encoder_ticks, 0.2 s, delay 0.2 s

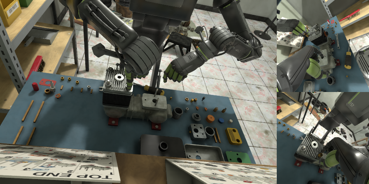R joints 88 18 -94 63 121 -107 -125, 466 -108 227, 0 0 -100, -99 12 0, 10, tips 15 29 124, 15 65 126, 6 43 74, -10 40 66, -22 39 60. L joints 39 40 -46 124 66 -77 -8, 370 74 182, -1 0 -100, -31 95 0, 39, tips 15 -10 124, 15 -84 125, 7 -43 74, -10 -40 66, -21 -39 60. Torso joints 461. Base. Camera 892 -154 662, -66 13 -74, -1 98 18
3055,2256,975,2769,3420,829,628,10,15,29,124,15,65,126,6,43,74,-10,40,66,-22,39,60,2495,2504,1519,3457,2802,1177,1953,39,15,-10,124,15,-84,125,7,-43,74,-10,-40,66,-21,-39,60,461,0,0,2048

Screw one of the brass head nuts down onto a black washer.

3055,2257,974,2770,3419,829,628,3,16,33,125,16,59,126,6,43,74,-10,40,65,-21,39,60,2495,2504,1519,3457,2802,1177,1953,39,15,-9,125,15,-84,125,7,-43,74,-10,-40,65,-21,-39,60,461,0,0,2048
